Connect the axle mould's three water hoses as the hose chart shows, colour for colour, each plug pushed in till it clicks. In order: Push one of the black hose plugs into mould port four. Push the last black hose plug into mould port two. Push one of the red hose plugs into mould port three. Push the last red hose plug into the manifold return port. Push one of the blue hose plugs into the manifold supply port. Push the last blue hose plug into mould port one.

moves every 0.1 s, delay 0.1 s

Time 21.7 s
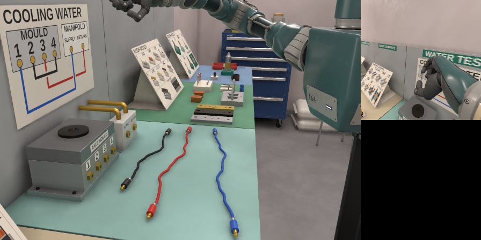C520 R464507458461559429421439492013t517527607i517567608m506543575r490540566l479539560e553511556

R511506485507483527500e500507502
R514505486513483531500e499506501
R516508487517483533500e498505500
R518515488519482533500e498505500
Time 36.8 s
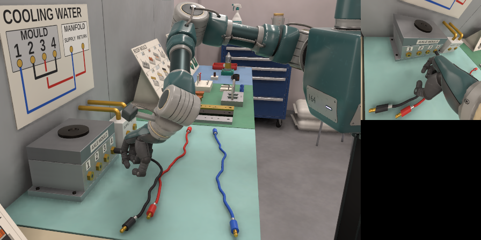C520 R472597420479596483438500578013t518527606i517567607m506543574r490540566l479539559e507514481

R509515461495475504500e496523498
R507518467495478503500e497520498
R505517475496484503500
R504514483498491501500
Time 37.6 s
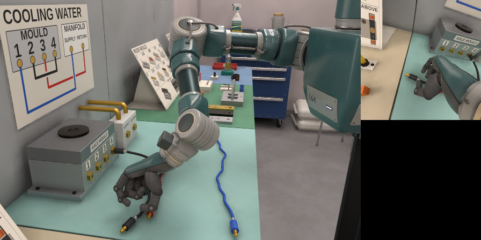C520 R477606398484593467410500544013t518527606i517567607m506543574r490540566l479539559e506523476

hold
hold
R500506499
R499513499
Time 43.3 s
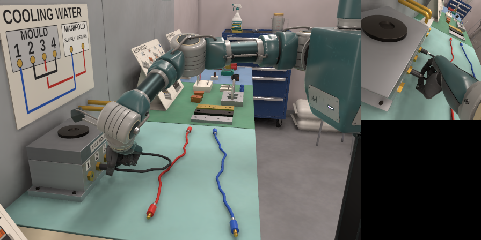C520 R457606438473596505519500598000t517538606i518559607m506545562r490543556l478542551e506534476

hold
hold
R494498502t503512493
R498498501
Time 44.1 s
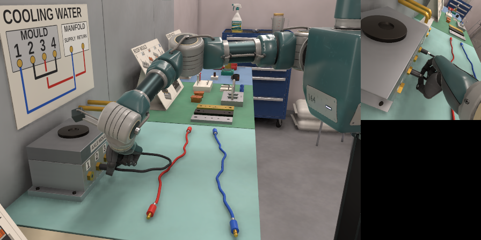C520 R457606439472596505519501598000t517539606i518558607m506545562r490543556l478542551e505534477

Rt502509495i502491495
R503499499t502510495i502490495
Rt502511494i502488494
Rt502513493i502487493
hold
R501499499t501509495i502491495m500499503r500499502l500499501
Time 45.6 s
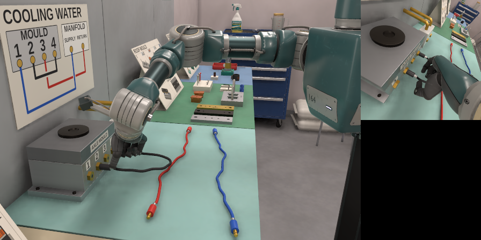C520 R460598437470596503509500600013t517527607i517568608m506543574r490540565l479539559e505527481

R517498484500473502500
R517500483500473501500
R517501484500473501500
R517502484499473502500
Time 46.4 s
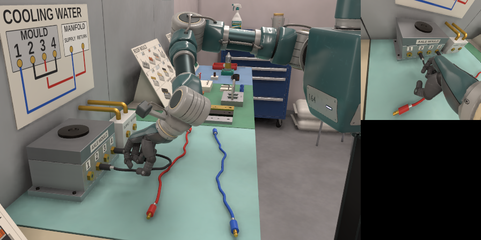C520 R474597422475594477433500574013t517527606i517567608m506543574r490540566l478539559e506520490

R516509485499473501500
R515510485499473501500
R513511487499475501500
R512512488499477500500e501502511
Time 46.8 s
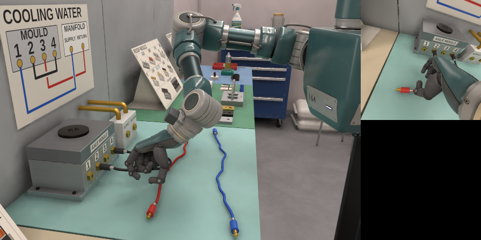C520 R481601416485593468409500542013t517527606i517567608m506543574r490540566l478539559e507520495

R511512490499484500500e500504505
R510510491499491500500e499505500
R507506494
R503502497
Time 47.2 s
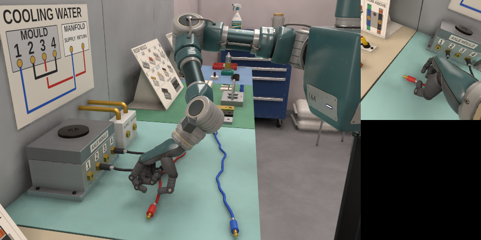C520 R486606412493593464402500519013t517527606i517567608m506543574r490540566l478539559e507522497

hold
hold
hold
R501505499
R501511498
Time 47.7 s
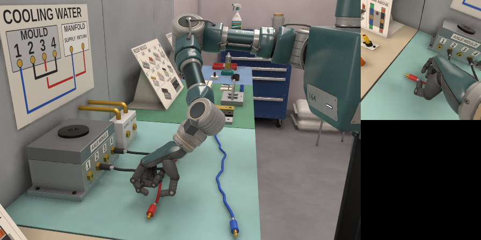C520 R486607411494593463402501519013t517527606i517567608m506543574r490540566l478539559e507522496

R501515498
R501516498500501500500
R501515498
R501513498
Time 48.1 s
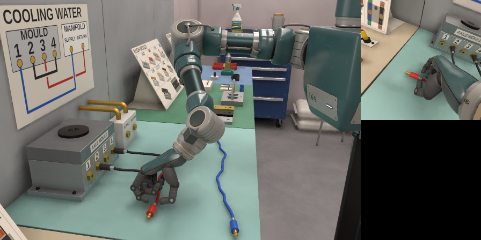C520 R486612410493593463402501519013t517527606i517567608m506543574r490540566l478539559e506527495

hold
R501503500
hold
hold
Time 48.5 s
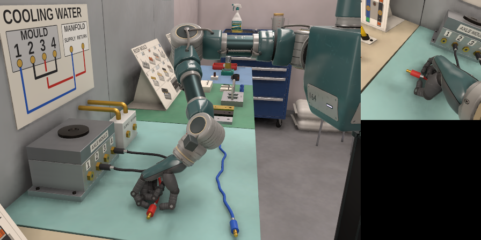C520 R486615410493593463402501519012t518527606i518566607m506543574r490540566l478539559e506529494

R501501500
R501500499t500502501i500498501
Rt500504501i500496501
Ri500495500
R501500500t500504500i501495500
Ri501495500
Ri500495500
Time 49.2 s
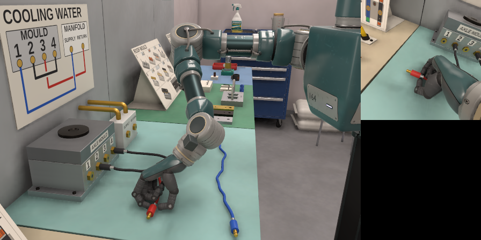C520 R486615410493593463402501520006t518531606i518562608m506543574r490540566l478539559e506529494

Rt499502500i500495500
Rt499503500i500495500
Rt500503500i501495500
Rt500501499i500498499
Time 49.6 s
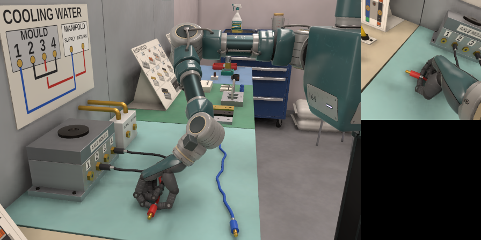C520 R486615410493593463402501520002t518533606i518557608m506543574r490540566l478539559e506529494

Rt501504497i501496496m500500498r500500498l501501498
Rt501507496i502493495m500500497r500500497
Rt501508496m500500497l501501497
Rt500507497i501493497m500500497r500500497
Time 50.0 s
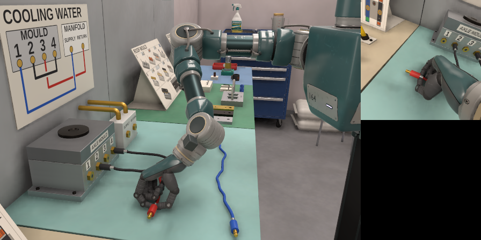C520 R486615410493593463402501520001t518534606i519556607m507544572r490540565l479539558e506529494

Rt500504498i500496498m500500497r500500497l500500498
Rt500503499i500496499m500500497l500500498
Rm500500497r500500497l500500498
R502499499t500505498i500495498m500500497l500501498
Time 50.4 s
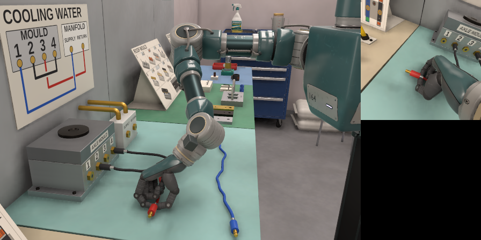C520 R486615410493593463402501520000t518534606i519555607m507544569r490540561l479540555e506529494

R508494498t500506497i500493496m500500497r500501497l500501498
R516488496t500507497i501493496m500500497l500501498
R529488493r500501498l500501498
R539491492m500501498r500501498
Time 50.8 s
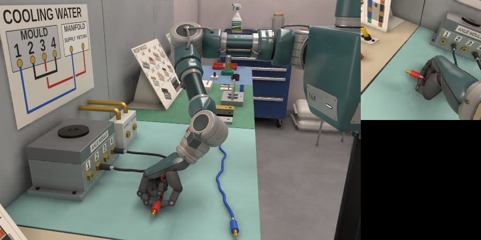C520 R489613410493593463402501520000t517534606i519555608m507544565r490541558l478541553e506528494

R541486497i501493497e499493491
R534478504500501500500t501508496i501492496r500501499
R516472513500509500500t501510495i502491495r499501499
R497472520501517500500t501511494i502489494
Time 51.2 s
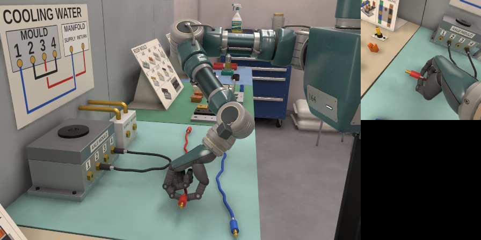C520 R505606409493593463402500520000t517534606i519555608m507545563r490542557l478542551e506525490

R484479523501524500500t502513494i503488493r500501499
R480487524501527499500t502514493i502487492
R478494524501528499500t502515492
R477498524501528499500i503487492
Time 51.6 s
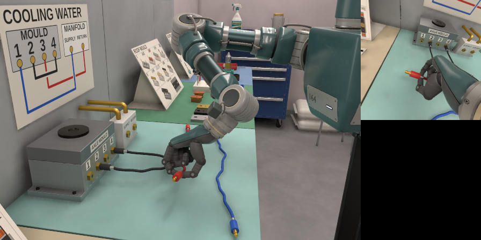C520 R500597418482593468413501549000t517535606i519554608m507545563r490543556l478542551e507521493

R477500524501528500500
R478499524501528500500
R478499524501528499500e500500501
R477500524501528499500e500493498
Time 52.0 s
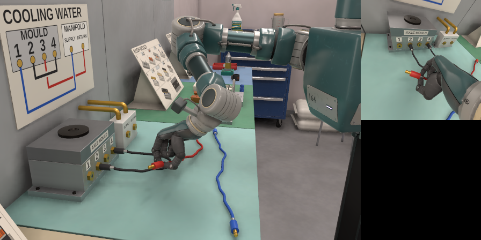C520 R489597429472594478440500580000t517535606i519554608m507545563r490543556l478542551e506523494

R477499523501528499500e501488495
R477500523500528499500e501488494
R477500523500528499500e500497496
R477501523500528499500e499505499
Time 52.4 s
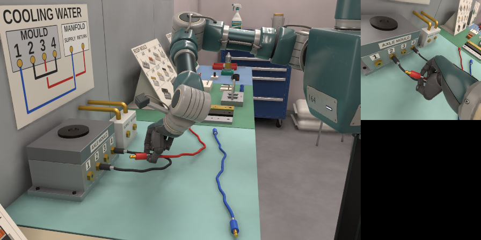C520 R479597440468594492477501597000t517535606i519554608m507545563r490543556l478542551e507520493

R479510519501526499500
R482518515501522500500
R487521508500513500500
R492518503
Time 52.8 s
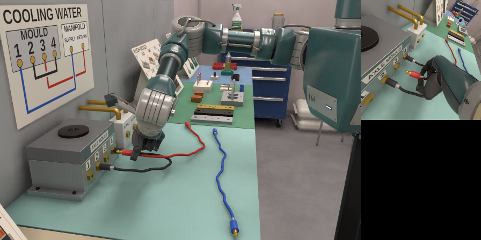C520 R470601449468595505514500599000t516535606i519554608m507545563r490543556l478542551e506524491

R497510500
hold
hold
hold
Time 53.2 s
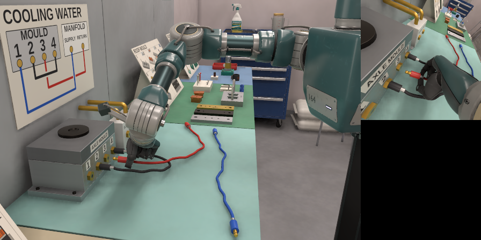C520 R467606450468595505518500598000t516535606i519554608m507545563r490543556l478542551e506527490

hold
R500499500500503499500
R498499500499506497500
R496500500499508494500
R495500501499509493500
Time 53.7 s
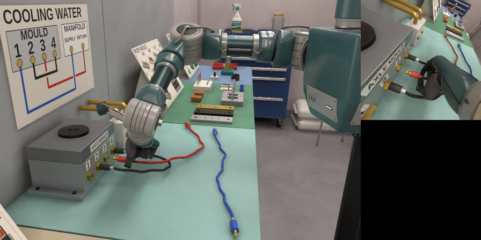C520 R467606450469595506521500598000t516535606i519554608m507545563r490543556l478542551e506528490

R495499500499508494500
R495498500499506496500e499499490
R494499501e499495490
R491499501500501500500e500494491
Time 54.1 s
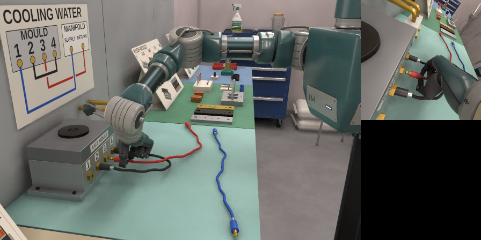C520 R464606451480598508533499595000t516535606i519554608m507545563r490543556l478542551e505529487

R491499501
R491498501
R491499502
R490500501
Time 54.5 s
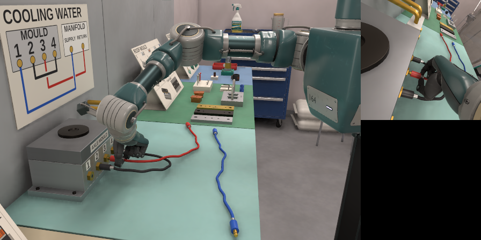C520 R461606451480598508534499594000t516536605i519555608m507545563r490543556l478542551e505528484

R489499501
R487499501
hold
R492498501
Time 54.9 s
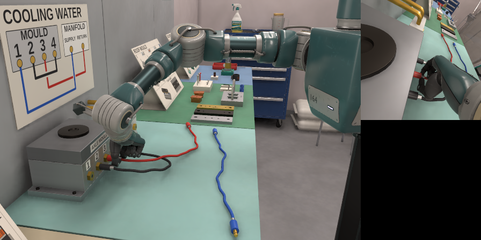C520 R459606452481598508534499594000t514537605i519556608m507545563r490543556l478542551e505529483

R492498502
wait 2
R497498501
R501498501
R504499500
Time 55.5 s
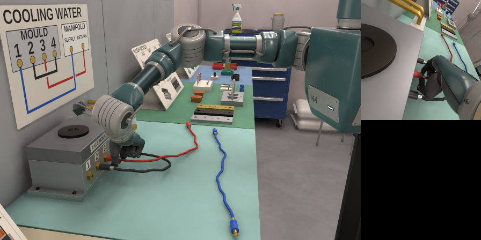C520 R459606451480598508534499594000t515538605i519556608m507545563r490543556l478542551e505529483

R507498500
hold
Rt503511495i503487492
R505499499t503513494i503486491
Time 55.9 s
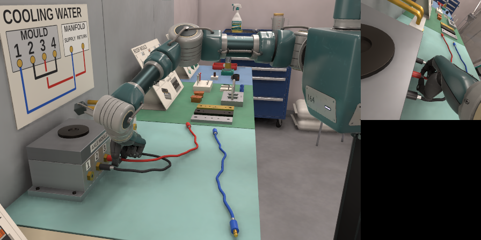C520 R460606452480598508534500594000t516537605i519555608m507545563r490543556l478542551e505528484

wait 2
R502499499t503512494i503488492r499500501
R500499500t502505498i501495496m500499504r500499504l501499503
R500496500t502498501i500504499m500499506r500498509l501497505
R501491500m500499510r500499506l500498504
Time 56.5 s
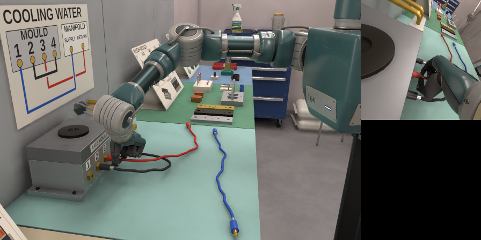C520 R460606452480598508534499594000t516536605i519555608m507544564r490542557l478541552e505528484

R504485500t502493502i499510499r500499503l500499503
R507481503500501501500t501490501i498512499r500500502l500500502
R515480513500506501500t501491501i499508500
R522481525501511501500t500497499i500502500r500500502l500500502e504479523
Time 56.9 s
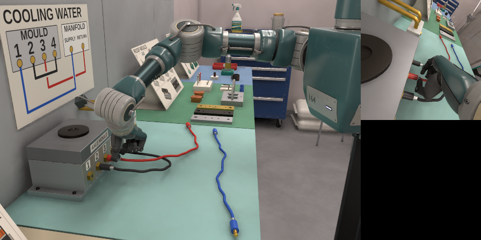C520 R461601452479598508534500594009t518530607i518564607m507543573r490541563l478539557e506525486

R525488536501515502500t500501499m500500501r500500502e506479530
R527496541501516502500l500500502
R527501544501516502500
R527501545501516502500l501500501
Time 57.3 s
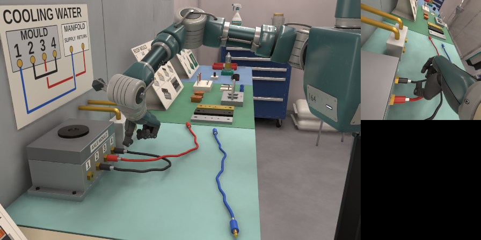C520 R470596466479597513551500586013t518526607i518567607m507543574r490541566l478539559e508517499

R527500545502517501500
R527500545502516501500
R527500544502516501500
R527501544502516501500
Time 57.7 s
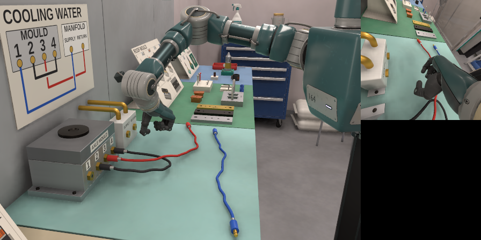C520 R481596486480596520570500572013t518527607i518566607m507543574r490541566l479539560e514516517

R527501544502516501500
R526501544502516502500e526500537
R526500545502516502500e527501534
R527501544503516501500e530506535
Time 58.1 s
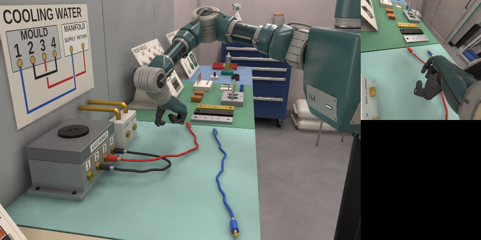C520 R492597505483595526584500554013t518527607i518566607m507543574r490541566l479539560e524517534

R527505544503516500500e531513534
R526510543503516500500e531512530
R523515539502515501500
R520518533502514501500
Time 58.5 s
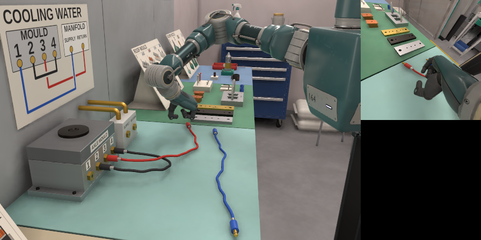C520 R503599525489594533594500533013t518527607i518566607m507543574r490541566l479539560e537520548

R516517524502510500500
R510514515
R505507506
hold
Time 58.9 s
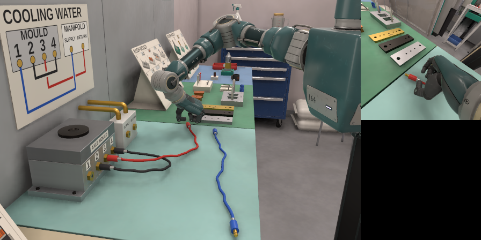C520 R510605535493593536598500519013t518527607i518566607m507543574r490541566l479539560e544524554

hold
R501499499
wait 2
R501505499
R500510499500501500500
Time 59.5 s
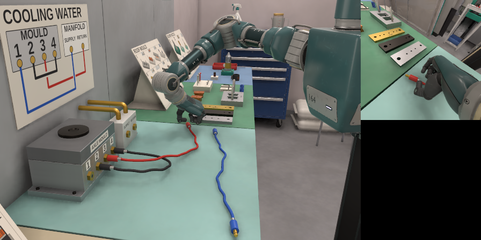C520 R510607536493593536598500519013t518527607i518566607m507543574r490541566l479539560e544525554

R500514500
R500515500
R501514499
R501511499
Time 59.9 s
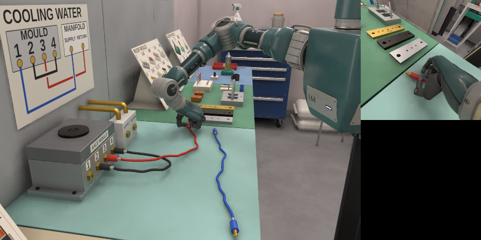C520 R510612537493593537598500518013t518527607i518566607m507543574r490541566l479539560e542526553

R500506499
hold
Ri499500501
Rt499500501
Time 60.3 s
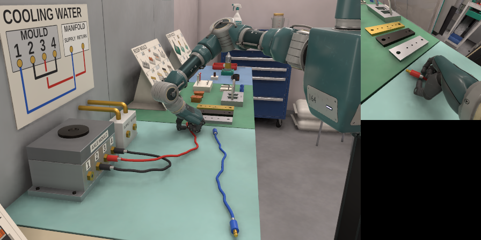C520 R510615536493593537598500518012t518527606i518566607m507543574r490541566l479539560e541527552

hold
R501501500
R501500500t499502501i500498501
Rt500505500i501495500
hold
Ri501495500
R502500499i500495500
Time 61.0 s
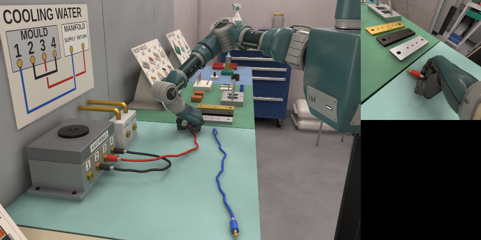C520 R510614537493593536598500518007t518531606i518563608m507543574r490541566l479539560e541527552

hold
Rt499502500i500495500
Rt500503500i501495500
Rt500502500i500500501
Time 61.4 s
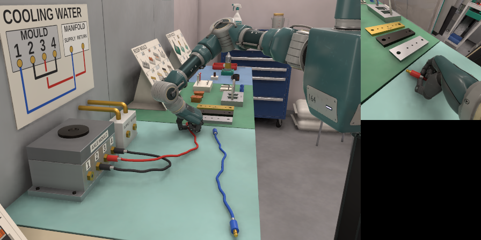C520 R510614537493593536598500518002t518533606i518558608m507543574r490541566l479539560e541527552

Rt500501499i500498499m500500499r500500499
Rt500505497i501496497m500500497r500500497l500500498
Rt501507496i502493495
Rt500506497i501494497m500500497r500500497l501500497
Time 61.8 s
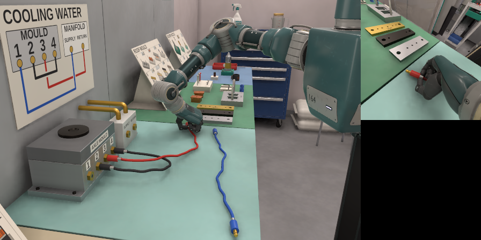C520 R510615537493593536598500518001t518534606i519557608m507543573r490541565l479539559e541527552

Rt500504499i500495499m500500497r500500497l501501497
Rt500503499i500497499m500500497
Rm500500497r500500497l500500498
Rt500504499i501496499m500500497r500500497l500500498
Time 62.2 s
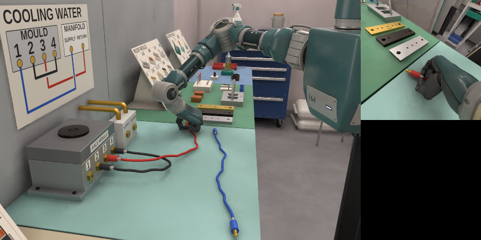C520 R510615537493593536598500518000t518534606i519556607m507543569r490541562l479540556e541527552

R501499499t500505498i500495498m500500497l500500498
R499492497500498500500t501506497i501494497m500500497r500501497l500501498
R497485495500495500500i501493497m500500497l500501498
R493479492500488500500m500501498
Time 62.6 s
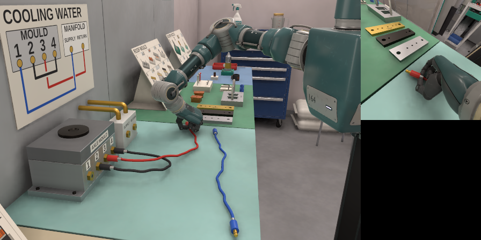C520 R510614536493593536598500519000t518535606i519556608m507543566r490541559l479540553e542527552

R489479489500481500500t500507497m500501498r499501499l500501499
R484483485500476500500r499501499l500501499
R480488482499474500500
R478494480499473500500
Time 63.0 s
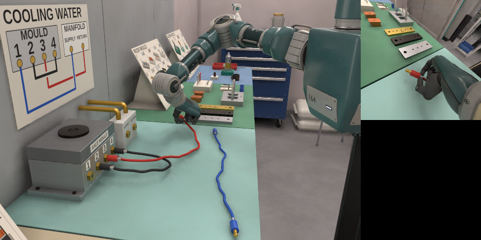C520 R504606532485593533590500543000t518535606i519555608m507544563r490542557l478541552e540524551

R478498479500473500500
R478501479500474499500
R477501479500474499500
R477501479499474500500
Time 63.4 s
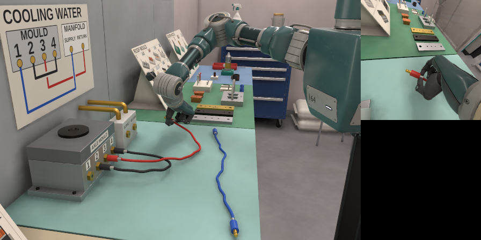C520 R494605523475594523567500574000t518535606i519555608m507544563r490542556l478542551e534522546

R478501479499474500500
R479501481500475499500t501509496i502492496m500501500r500501499
R481501483500477499500t501508496i502493496e496504497
R485500485500483500500t501507497i501493497e497506498
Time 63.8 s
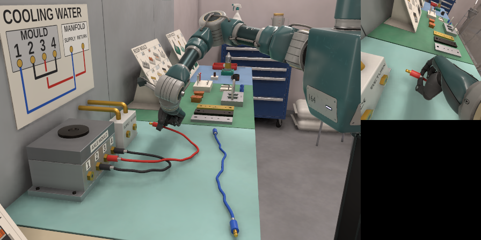C520 R484606514469594512535500594000t518535606i519555608m507545563r490542556l478542551e530521542

R489500489500490500500t501509496i501492496
R494500493500495501500t500507497i500493497
hold
Ri500493496
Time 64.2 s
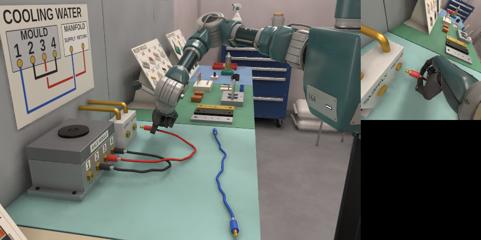C520 R479606509468595506518500598000t518535606i520555608m507545563r490543556l478542551e529522540

hold
hold
hold
R498498501499502497500
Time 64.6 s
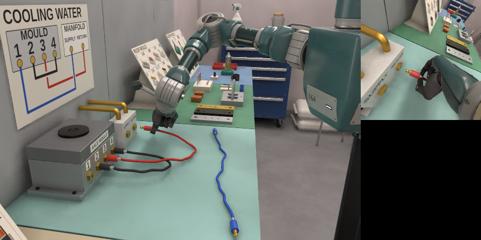C520 R479606510468594506518500598000t517535606i519555608m507545563r490543556l478542551e529522541

R495498502499503495500
R493498502499503494500
R493498502499503494500
R492498502499502496500
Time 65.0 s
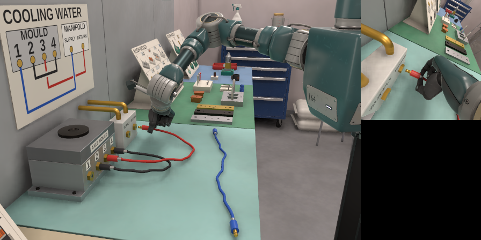C520 R476606511475597506522500598000t517535606i519555608m507545563r490543556l478542551e528522540

R491498501
R491499500
R491499499
R489498499t502509496i502492496
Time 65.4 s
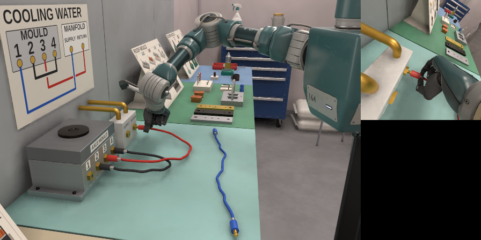C520 R473606511478597505523500597000t516535606i519555608m507545563r490543556l478542551e526522538

R489498498t502510495i502490494
R488498498t502512494i502489493
R486498498t503512493i502487492
R487498498t504513493i503486491
